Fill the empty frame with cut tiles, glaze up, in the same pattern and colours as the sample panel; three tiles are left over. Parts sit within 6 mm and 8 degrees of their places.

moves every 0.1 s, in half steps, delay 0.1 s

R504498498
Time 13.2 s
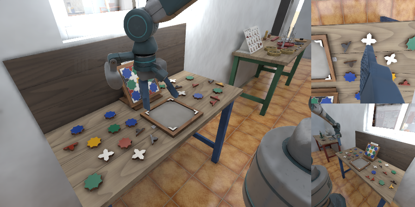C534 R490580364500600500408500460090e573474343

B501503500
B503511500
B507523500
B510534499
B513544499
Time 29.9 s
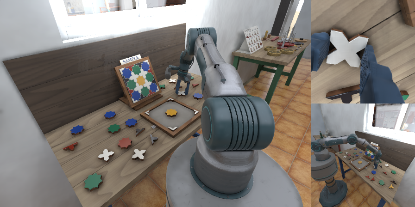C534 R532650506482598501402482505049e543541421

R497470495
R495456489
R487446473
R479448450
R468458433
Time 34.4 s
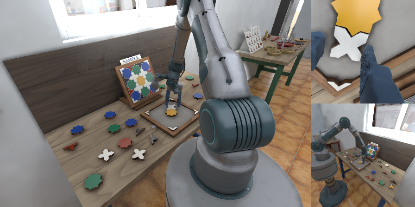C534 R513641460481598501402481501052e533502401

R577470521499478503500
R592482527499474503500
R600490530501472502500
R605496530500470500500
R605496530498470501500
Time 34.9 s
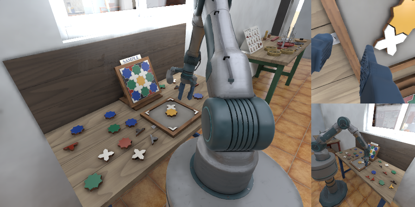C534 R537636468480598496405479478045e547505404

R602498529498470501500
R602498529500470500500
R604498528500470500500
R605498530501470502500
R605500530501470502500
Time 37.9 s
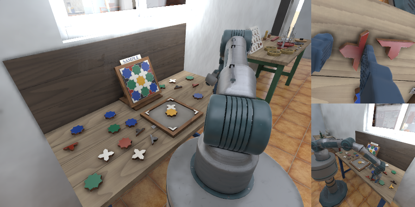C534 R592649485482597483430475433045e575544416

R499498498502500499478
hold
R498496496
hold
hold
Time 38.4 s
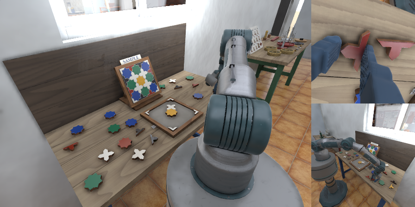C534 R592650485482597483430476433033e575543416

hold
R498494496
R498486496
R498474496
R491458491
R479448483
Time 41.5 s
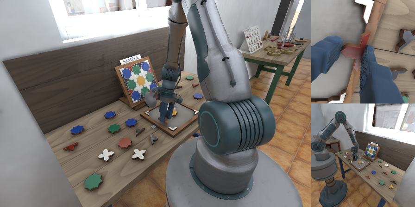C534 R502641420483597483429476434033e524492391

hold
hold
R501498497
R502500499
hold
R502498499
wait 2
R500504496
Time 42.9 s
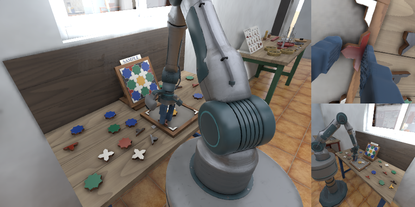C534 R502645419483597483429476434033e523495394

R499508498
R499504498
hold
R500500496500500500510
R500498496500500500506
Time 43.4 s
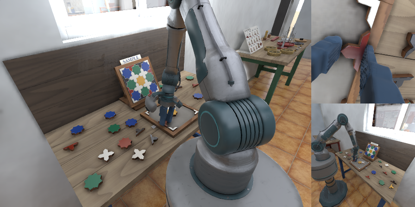C534 R502647419483597483429476434033e523496395

hold
hold
R500496500
R500488500
R500478496
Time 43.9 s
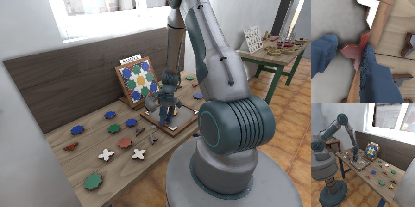C534 R502646419483597483429476434039e523496395

R495466485500496500500
R484458472502490499523
R472460449502484499500
R462470429502476499500
R455482415502470499500
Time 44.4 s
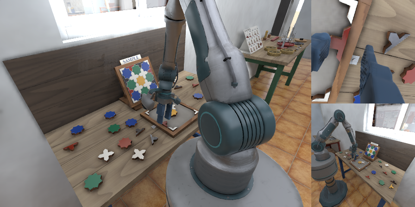C534 R497637410485597482437477426062e520488385

R450490409502468499500
R448494405502466499500
R447496403502466499500
R447498403502466499500
R449500407501468502500
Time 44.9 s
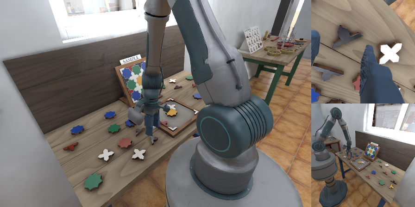C534 R483636385493598482462480409062e506483372

R454506413501470502500
R460510426501474502500
R470514441500480500500
R480516458500486500500
R488514475498490501500
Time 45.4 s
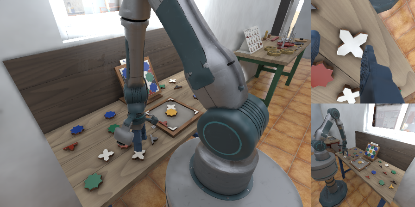C534 R474640367497598482483482403062e494484363

R494508487
R500504496
R502500499501500502500
R502498499
hold
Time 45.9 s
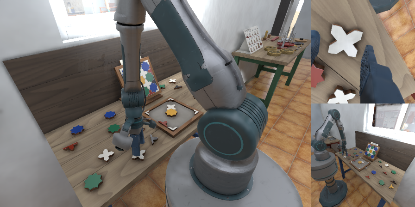C534 R473641366497598482485482403062e493486363

R502500499
R502510499
R502522499
R502530499
R502530499
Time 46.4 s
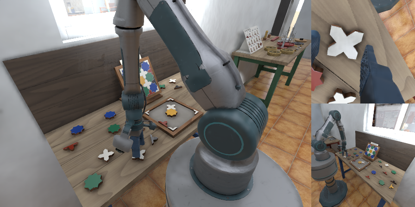C534 R473646366497598482485482403062e489489366

R502522499
R502514499500500500500
hold
R502502499
hold
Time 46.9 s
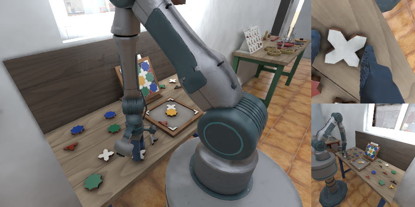C534 R473650366497598482485481403062e487493368

R502498499500500500477
hold
hold
R504498498
hold
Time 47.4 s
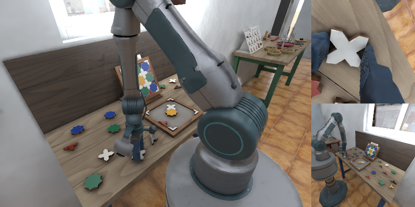C534 R473650366497598482485481403049e487493368

hold
R502494499
R504484498
R504470503
R507456510
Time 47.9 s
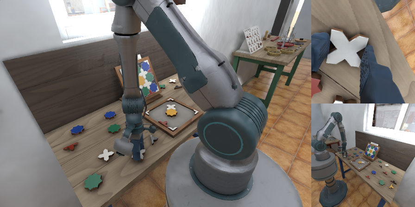C534 R473647366497598482485481403049e489490367

R513450527500498500500
R524452551500496500500
R534462572500496500500
R541474587500496500500
R542486593500496500500
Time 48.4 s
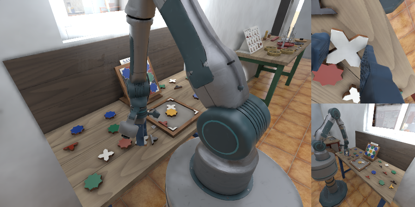C534 R479636381497598481488481403049e502483369

R541496596501496497500
R542500597501494497500
R544500597502494499500
R544498597502496499500
R541498596502496499500
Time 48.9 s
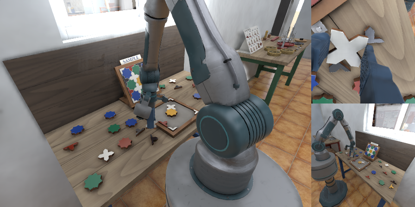C534 R490636407498598480492480402049e511488381

R541500596502494499500
R541502596502494499500
R539506592502496499500
R535510583502496499500
R529514566
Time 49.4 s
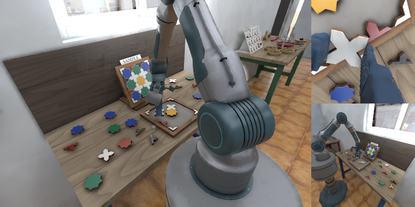C534 R500637431499598480496480402049e518495393

R520516548502498499500
R513516532
R508512516502498499500
R503506505
R500500500
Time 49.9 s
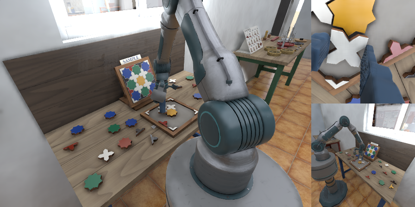C534 R503641440500598481497481402049e520501398

hold
hold
R499502498
R496508497500502500500
R496514497
R499516498
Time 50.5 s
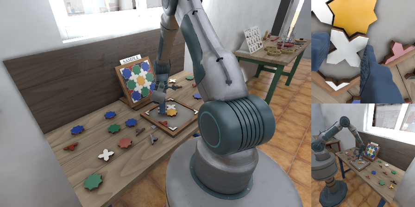C534 R503643440500598481497481402049e519502399

R499516498
R499512498
R501508497
R501504497
hold
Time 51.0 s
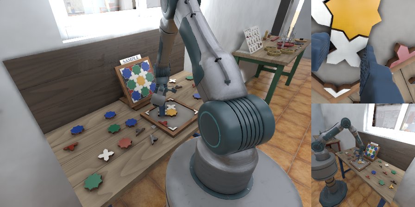C534 R503646439499598481497481402049e519504401

R499500498500500500510
R499498498501500502506
hold
hold
hold
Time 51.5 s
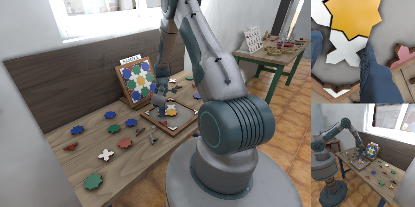C534 R502647439499598481497481402055e519504401

R501490497
R498478496
R489464492500498500500
R476458487500494500522
R454462478499492498500
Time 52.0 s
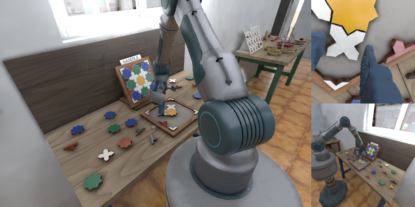C534 R500641438499598481499481402055e518500397

R434470469499488498500
R418480462500486500500
R410488459501484502500
R407496458500484500500
R408500460500484500500
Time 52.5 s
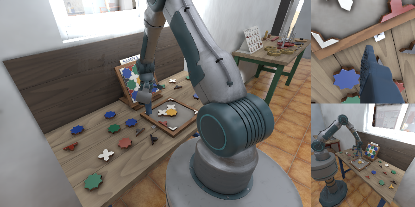C534 R479636429502598481511481402077e506498390

R418506462499486503500
R428510465499486503500
R446514475501490502500
R460516481500494500500
R479514488498496501500
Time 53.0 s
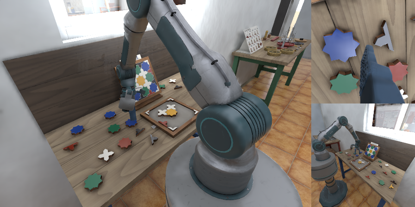C534 R462640421505598482521481404077e494501386

R490510494
hold
R502498499501500502500
hold
hold
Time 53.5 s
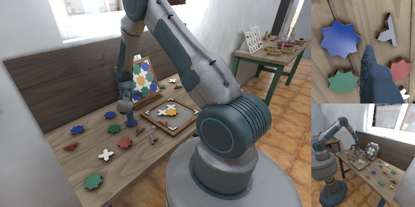C534 R460641420504598481522481404077e493502386

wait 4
R504510500
R504522500
R504530498
R502530499
R502522499
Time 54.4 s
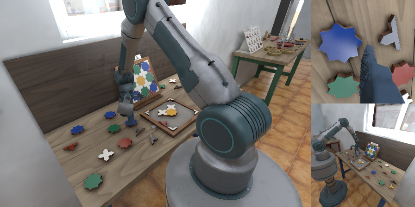C534 R460646421504598481522481404077e492506389

R504514498
hold
R501500497
hold
R502498499500500500477
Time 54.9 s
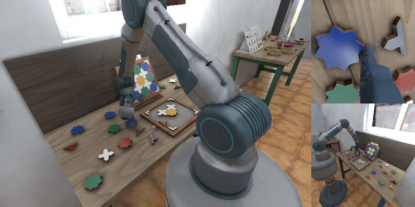C534 R460649420504598481522481404077e491508389

hold
hold
R502498499
hold
hold
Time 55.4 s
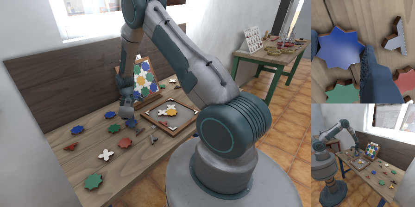C534 R460649421504598481522481404064e491508389

R502492499
R502482499
R506468499
R512452503500498500500
R529444515500496500500
